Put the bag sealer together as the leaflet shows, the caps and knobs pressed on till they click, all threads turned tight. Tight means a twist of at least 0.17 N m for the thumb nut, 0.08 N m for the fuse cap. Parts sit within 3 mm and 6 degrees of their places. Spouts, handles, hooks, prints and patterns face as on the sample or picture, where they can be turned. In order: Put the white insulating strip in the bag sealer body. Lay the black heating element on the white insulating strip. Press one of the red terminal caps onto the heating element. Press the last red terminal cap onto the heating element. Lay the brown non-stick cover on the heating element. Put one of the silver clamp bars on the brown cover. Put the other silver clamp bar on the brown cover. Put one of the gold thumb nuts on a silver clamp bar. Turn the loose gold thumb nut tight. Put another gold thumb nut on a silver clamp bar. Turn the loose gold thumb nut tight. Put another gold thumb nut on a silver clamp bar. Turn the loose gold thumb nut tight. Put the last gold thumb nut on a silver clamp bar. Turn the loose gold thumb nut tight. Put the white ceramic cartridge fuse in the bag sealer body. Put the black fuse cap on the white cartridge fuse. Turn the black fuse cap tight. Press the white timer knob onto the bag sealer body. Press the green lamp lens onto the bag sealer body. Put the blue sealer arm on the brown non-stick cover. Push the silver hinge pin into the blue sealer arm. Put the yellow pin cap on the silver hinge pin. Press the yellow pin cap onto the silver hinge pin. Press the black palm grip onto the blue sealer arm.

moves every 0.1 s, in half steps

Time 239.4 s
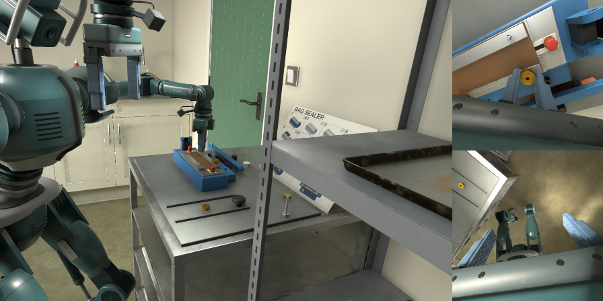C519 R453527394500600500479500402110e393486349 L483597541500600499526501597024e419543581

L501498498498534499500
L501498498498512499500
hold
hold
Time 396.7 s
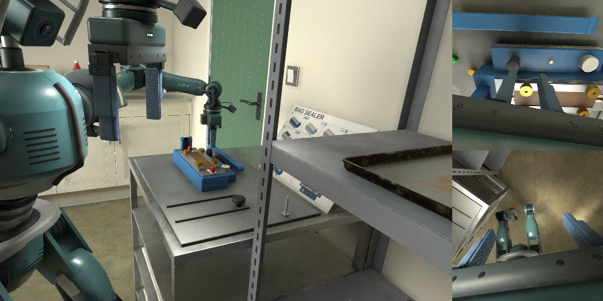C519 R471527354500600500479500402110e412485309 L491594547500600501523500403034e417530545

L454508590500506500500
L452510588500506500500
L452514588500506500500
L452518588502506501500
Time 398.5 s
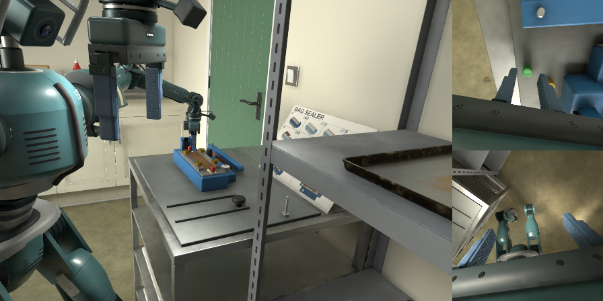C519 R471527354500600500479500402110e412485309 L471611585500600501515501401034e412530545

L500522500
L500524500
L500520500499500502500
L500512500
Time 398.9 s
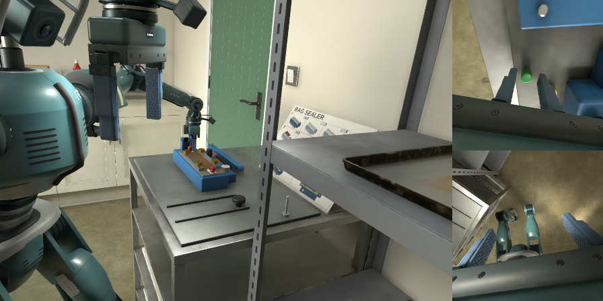C519 R471527354500600500479500402110e412485309 L471616585500600500515500401034e414531545

L500506500500500500500
L500502500
hold
L500500500500500500466
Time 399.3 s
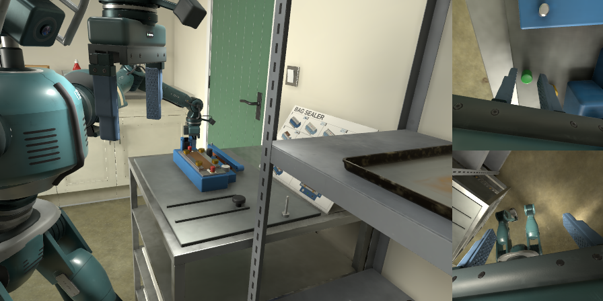C519 R471527354500600500479500402110e412485309 L471616585500600500515500401034e414531545

hold
hold
hold
hold
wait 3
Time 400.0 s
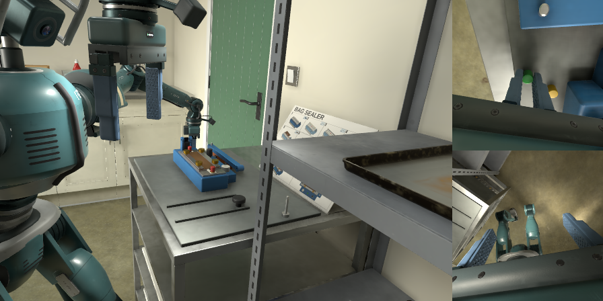C519 R471527354500600500479500402110e412485309 L471616585500600500515500401017e414531545

L500488500
L500474500498500499500
L498452499e483494501
L502434494e477490499
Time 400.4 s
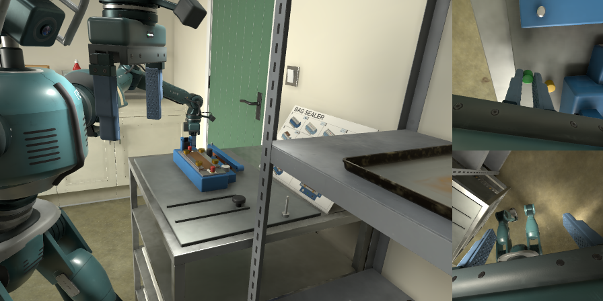C519 R471527354500600500479500402110e412485309 L471611585500600500515500401017e412530545

L513434476
L525444453
L538458432
L545468417499498502500
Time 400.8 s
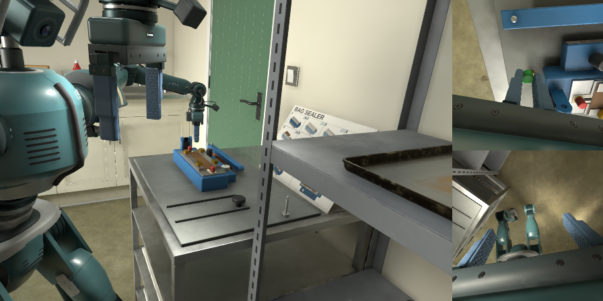C519 R471527354500600500479500402110e412485309 L476598576500600500515500401017e409527544

L549478410
L548484412500498500500
L550488411500498500500e526520504
L552492410500498500500
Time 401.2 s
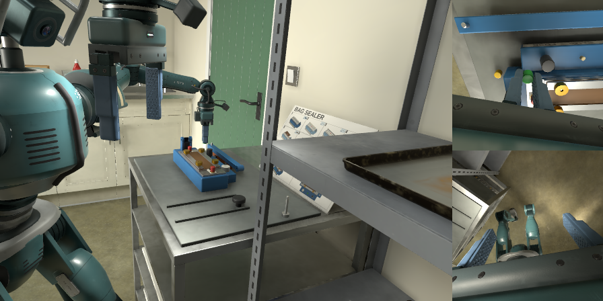C519 R471527354500600500479500402110e412485309 L487594557500600500517500401017e413528545

L553498408
L546510413
L539526428498498499500
L529540448
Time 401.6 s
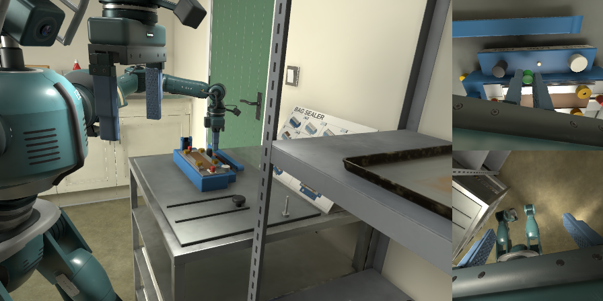C519 R471527354500600500479500402110e412485309 L497596538500600500518500402017e422534545

L518540470
L506530490
L498516499
hold
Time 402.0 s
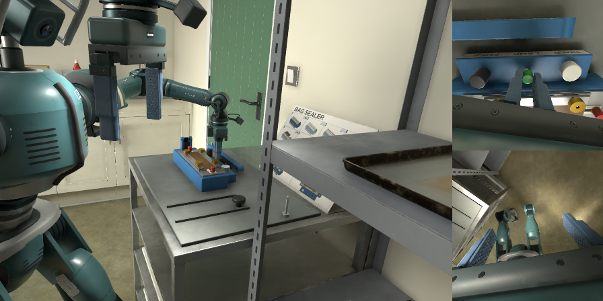C519 R471527354500600500479500402110e412485309 L499603534501600499518499402017e425536545

hold
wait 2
L502504501
L500506503
L502508501
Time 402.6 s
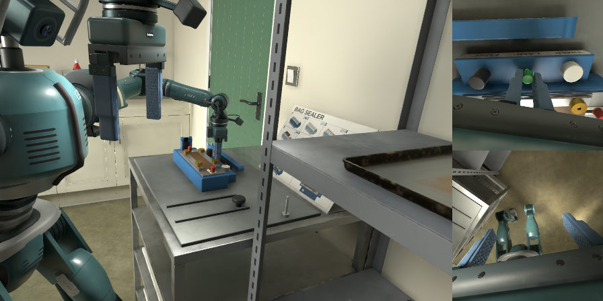C519 R471527354500600500479500402110e412485309 L499604535501600499518499402017e425536545

L500508500
L500508500
L500508500
L500512500
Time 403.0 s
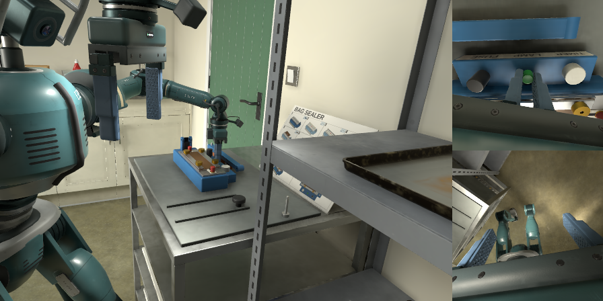C519 R471527354500600500479500402110e412485309 L499605535501600499518499402017e425536545

L500516500
hold
hold
hold
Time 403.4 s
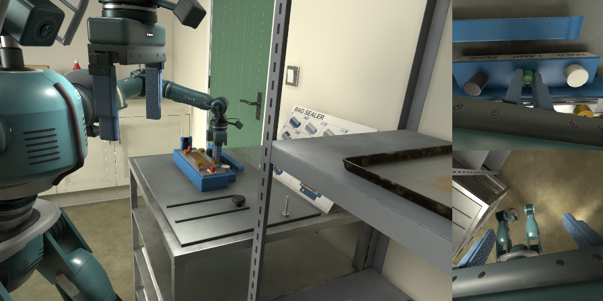C519 R471527354500600500479500402110e412485309 L499607535501600499518499402017e425536545

L500510500
L500516500
L500524500
L500528500
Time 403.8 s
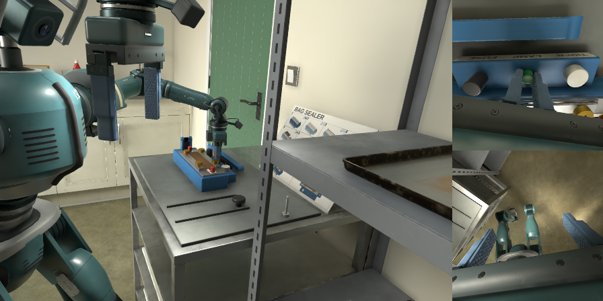C519 R471527353501600500479501402110e412485309 L499607535502600500518499402017e425536545

L500530500
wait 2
L502520501
L502512501
L502506501
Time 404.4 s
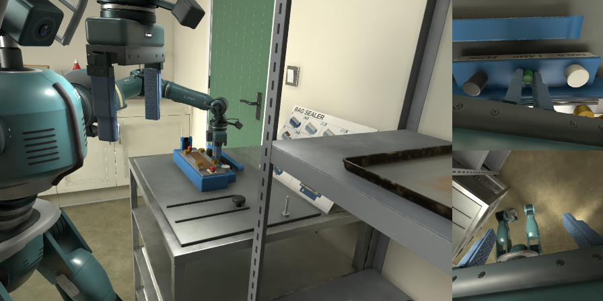C519 R471527353500600500479500402110e412485309 L499607535501600499518499402017e425536545

L502498501
hold
L502496501
hold
hold
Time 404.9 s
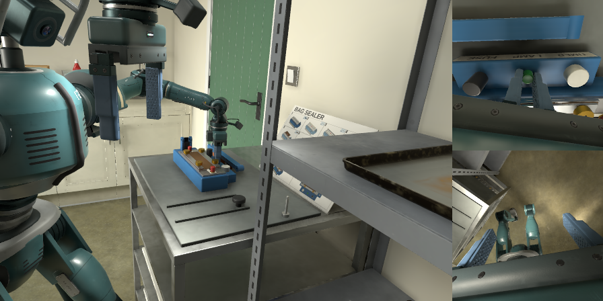C519 R471527354500600500479500402110e412485309 L499607535501600499518499402017e425536545

L502496501500500500510
L502496501500500500508
hold
hold
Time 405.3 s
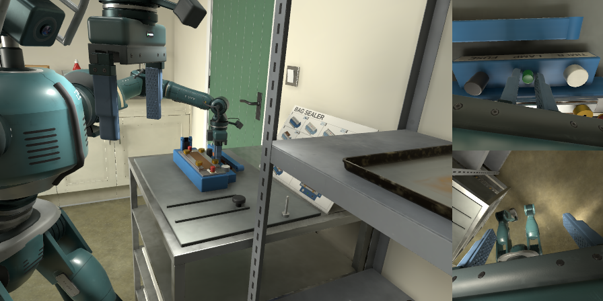C519 R471527354500600500479500402110e412485309 L499607535501600499518499402025e425536545

hold
hold
L500488500
L501476498
L501470498500504500500
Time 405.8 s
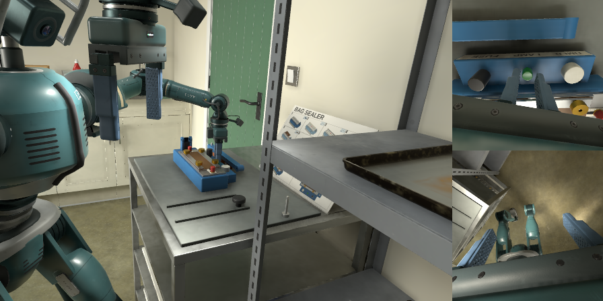C519 R471527354500600500479500402110e412485309 L499603535501600499518499402025e425536545

L502474501500508500500
L506482505500518500500
L512492508500528500517
L513498509500534500500
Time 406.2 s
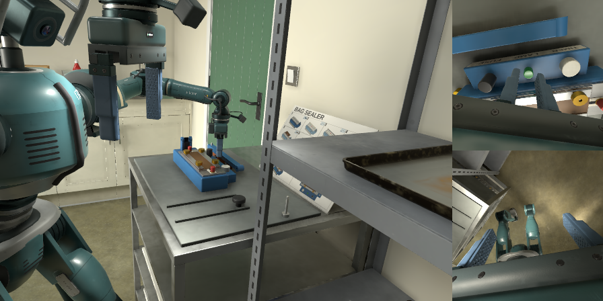C519 R471527354500600500479500402110e412485309 L501600536501600499502499400031e426536545

L513500509500536500500
L515500510500538500500
L516500509500538500500
L516500509500538500500
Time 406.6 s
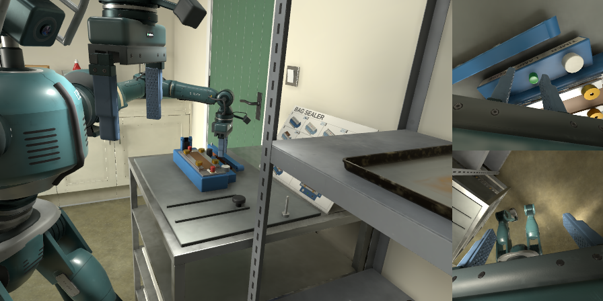C519 R471527354500600500479500402110e412485309 L504600538500600499474499404042e428538544

L513502509501538498500
L513502509501540498500
L515502510500538500500
L515502510500538500500
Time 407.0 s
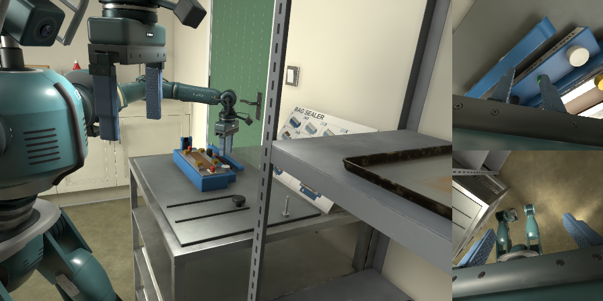C519 R471527354500600500479500402110e412485309 L507600540500600499447500415042e431540544

L513502509500538500500
L513502509500538500500
L516502509500538500500
L516504509500538500500
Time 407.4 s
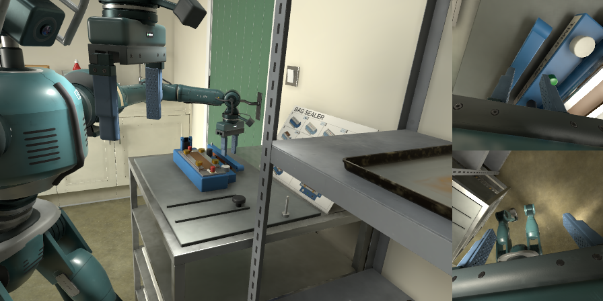C519 R471527354500600500479500402110e412485309 L510601542500600499425500434042e434542543

L513504509501536498500
L513504509501534498500
L512506508500532500500
L509508505500524500500
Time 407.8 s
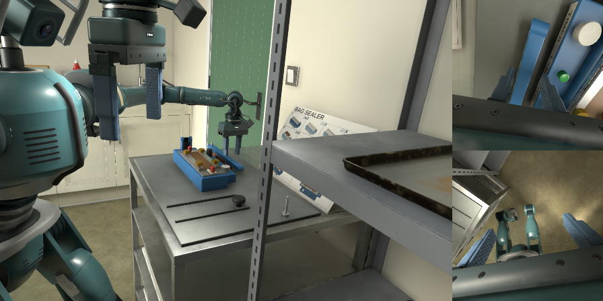C519 R471527354500600500479500402110e412485309 L513602544500600499411500454042e437545542

L505508504500512500500
hold
L500502500500502500500
hold
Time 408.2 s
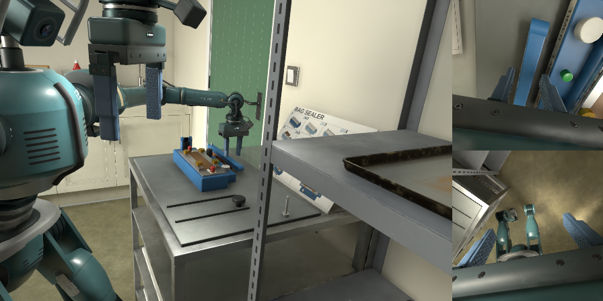C519 R471527354500600500479500402110e412485309 L513603544501600499409500458042e438545541

hold
hold
L499510502502500501500
L497520500
L498530499503500500500
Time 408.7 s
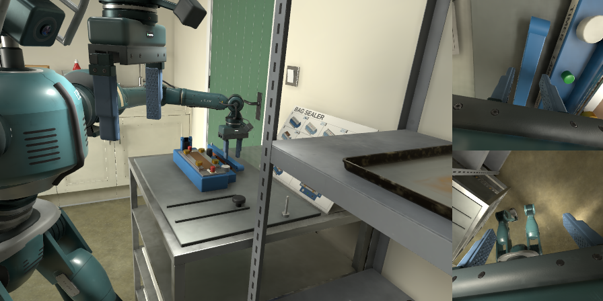C519 R471527354500600500479500402110e412485309 L513606544500600500409500458042e438545541

L500532500
L500524500
L500514500
L500506500
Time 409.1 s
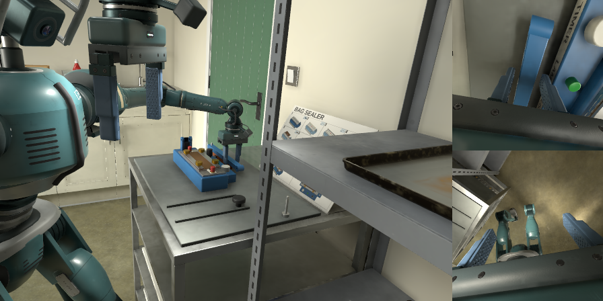C519 R471527354500600500479500402110e412485309 L513610544500600501409501458042e438546541

hold
hold
L500500500500500500460
L500500500500500500460
L500500500500500500460
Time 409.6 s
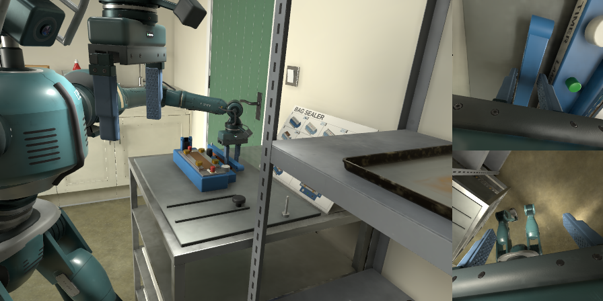C519 R471527354500600500479500402110e412485309 L513611544500600501409501458028e438546541

L500500500500500500467
hold
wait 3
L500488500
L502470501
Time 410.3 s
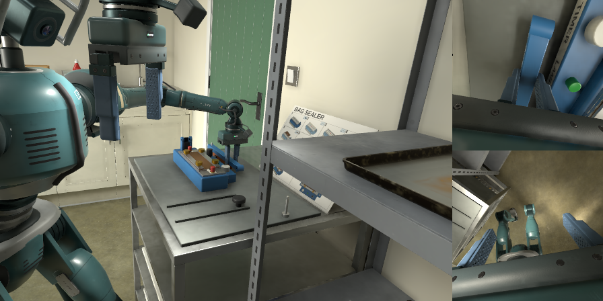C519 R472527354500600500479500402110e412485309 L513610544500600501409501458025e438546541

L502440501
L499418502502498501500
L490406502500494500500
L480406501500488500500
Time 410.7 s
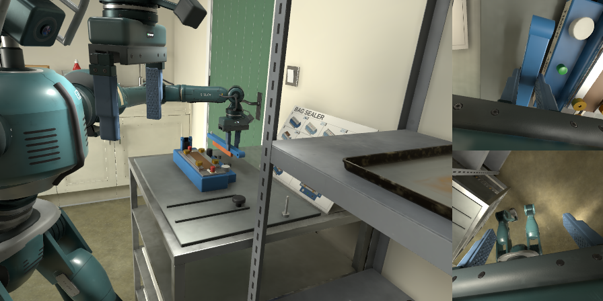C519 R472527354500600500479500402110e412485309 L513594544501600501410501456025e437544542

L463424503498478499500
L448446502498468499500
L439464503498464499500
L438476504498464499500e433464510
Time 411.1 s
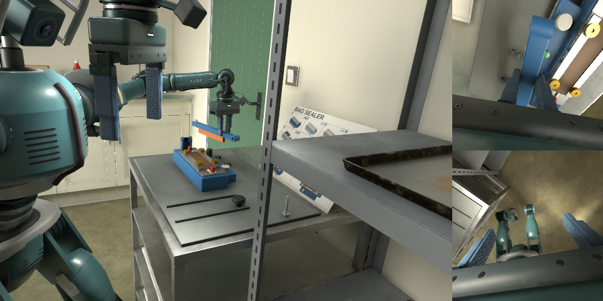C519 R471527354500600500479500402110e412485309 L503581545502600499422501438025e427536544

L438484504498462499500e431468506
L438488504498462499500e431474503
L438490504498462499500
L438492504498462499500
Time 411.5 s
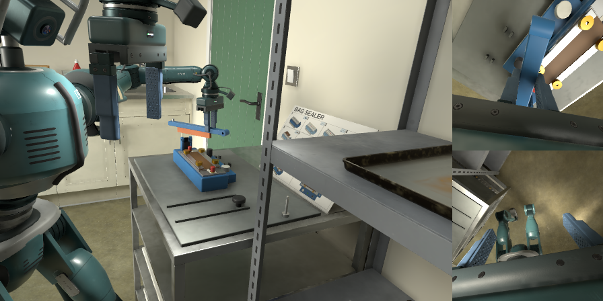C519 R471527354500600500479500402110e412484309 L489579546505600499443501418025e411530545

L438494504498462499500
L441496504498464499500
L446504504498466499500
L453510502498472499500
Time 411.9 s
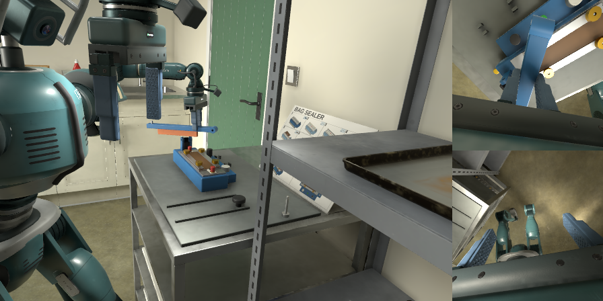C519 R471527354500600500479500402110e412484309 L477579547507600499468501405025e397525543

L470516501500482500500
L485520503500488503500
L496514502499470504500
L499504502497446503500
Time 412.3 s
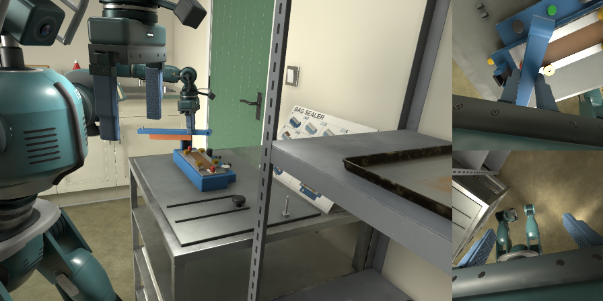C519 R472527354500600500479500402110e412484309 L472582547507600499485500401025e393523541

L500498500496426502500e498496499
L500496500493414502500
L500498500493408502500
L500498500495408503500
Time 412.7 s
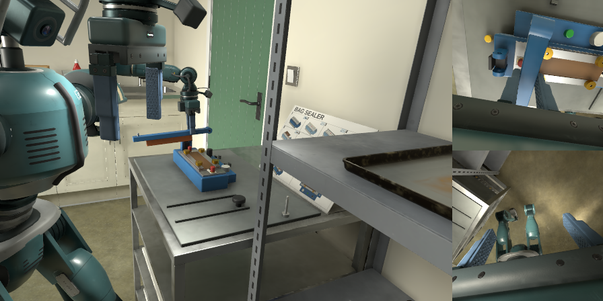C519 R471527354500600500479500402110e412485309 L473582547508600498545495411025e393521541

L498498499495408503500e501492498
L498498499493408502500
L500498500493406502500
L500498500492406503500
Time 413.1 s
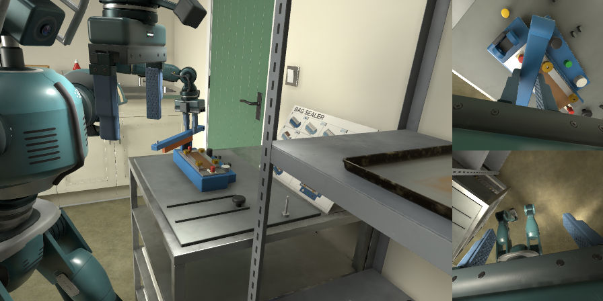C519 R471527354500600500479500402110e412485309 L472582547507600499592493461025e393518540

L500498500492406503500
L500498500493410502500e498488496
L498498499494420500500
L498498499494434500500
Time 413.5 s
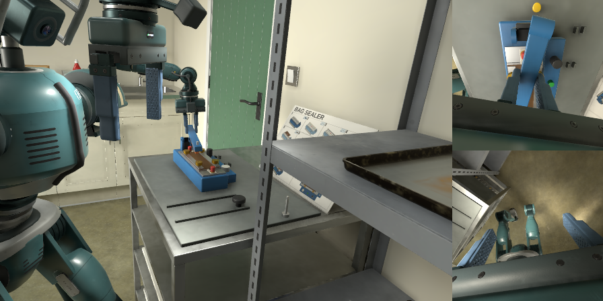C519 R471527354500600500479500402110e412485309 L472582547507600499596493526025e394515539

L500500500497460503500
L500502500500486506500
L499508502505498510500
L497510503509500511500
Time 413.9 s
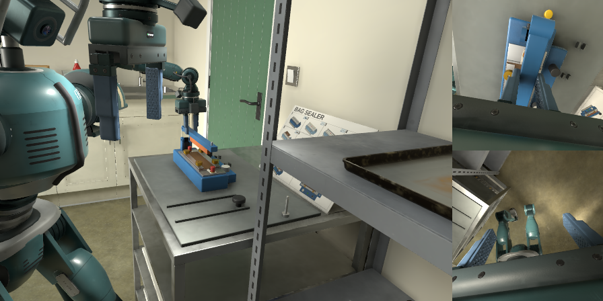C519 R471527354500600500479500402110e412485309 L472583547503600501590497543025e397513539

L496508502509500511500
L497504500505500507500
hold
L500498500500500500500
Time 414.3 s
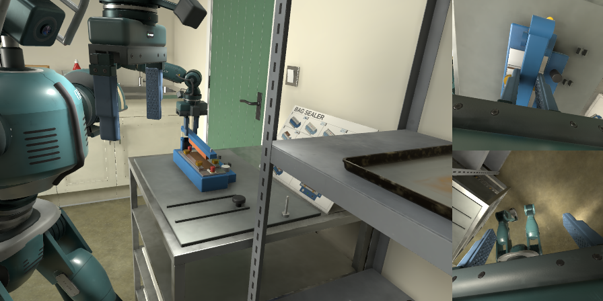C519 R471527354500600500479500402110e412485309 L472585548497600506590500543025e399513539

hold
L500498500
hold
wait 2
L500504500
